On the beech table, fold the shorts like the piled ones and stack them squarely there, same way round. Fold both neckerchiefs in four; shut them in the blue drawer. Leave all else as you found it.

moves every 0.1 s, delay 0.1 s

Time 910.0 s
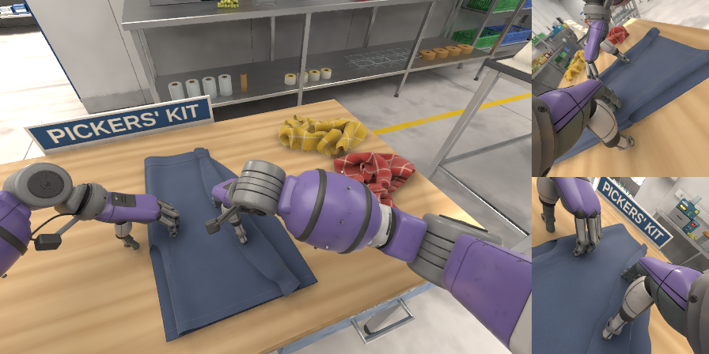C546 R482617332500600501445499583096t515488623i521606624m505607625r488607622e568583293 L441618320501600500409501458061t515491624i521415625m504415625r487415622e398566243 E481545

R510501508
R511501508
R511501508
R511501508 Li500502500
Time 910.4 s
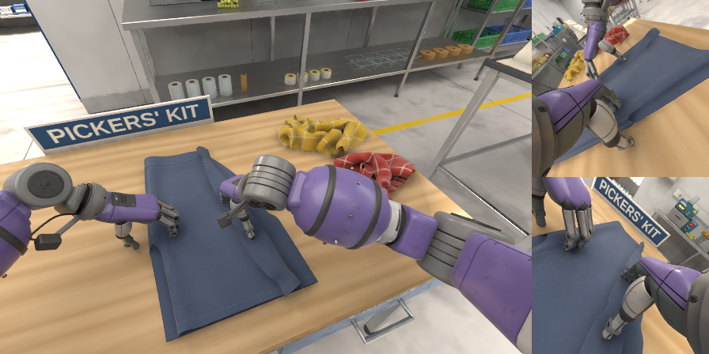C546 R485617335500600501445499583096t515487623i521606624m504606625r488607622e572581293 L441618320501600500409501458061t515491624i521415625m504415625r487415622e398566243 E481545

R511500507m500500501
R511501507500500500500m499500501
R511502507t499501500
R511501507
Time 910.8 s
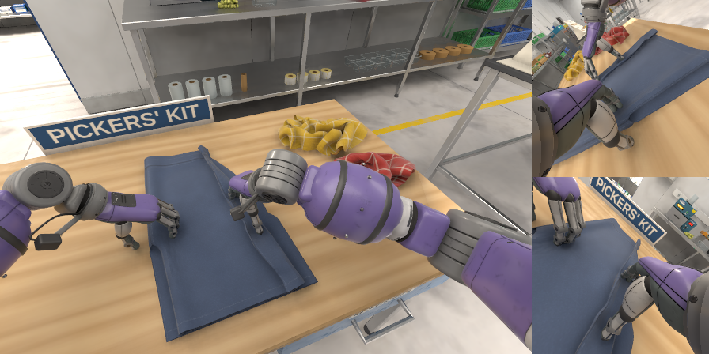C546 R490617338499600502445498583096t516487623i521606624m504606626r488607622e575580293 L441618320501600500409501458060t515491624i521416625m504415625r487415622e398566243 E481545

R510500506 Lm499498500
R509500505m501500500
R507500503
R503500502 Lm500498501
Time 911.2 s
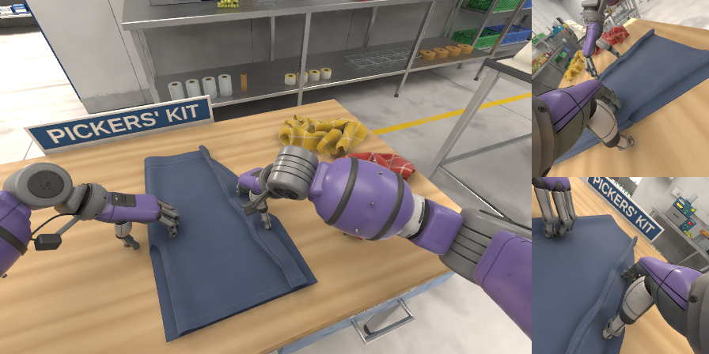C546 R495617341499600502445498583096t515488623i521606624m503606626r488607622e579579292 L441618320501600500409501458060t515491624i521416625m504416625r487415622e398566243 E481545

R501500501m500500499
Rt500499500
hold
hold
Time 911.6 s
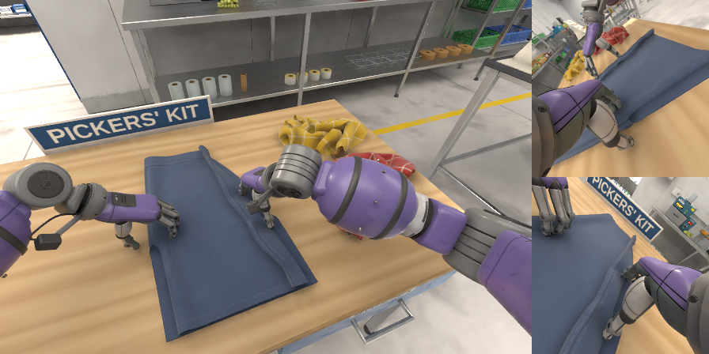C546 R496617341499600502445498583096t515487623i521606624m504606625r488607622e579578292 L441618320501600500409501458060t515491624i521416625m504416625r487415622e398566243 E481545

R500496500
R501491500 Li501501501
R501487501
R501485501
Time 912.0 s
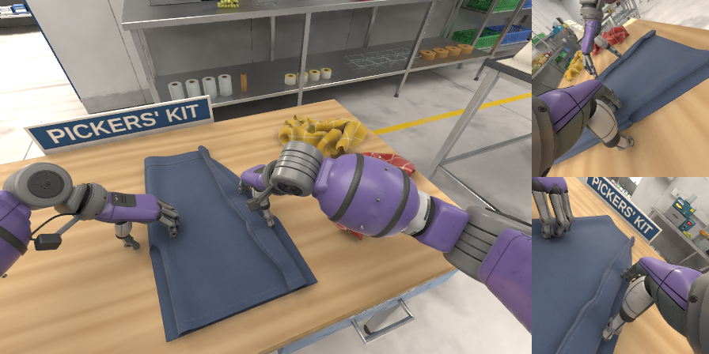C546 R496616341499600502445498583096t515487623i521606624m504606625r488607622e580578293 L441618320501600500409501458060t515491624i521416626m504416625r487415622e398566243 E481545

R498486499 Li500501500
R496488497
R489491494e493498505
R484493490e489500506
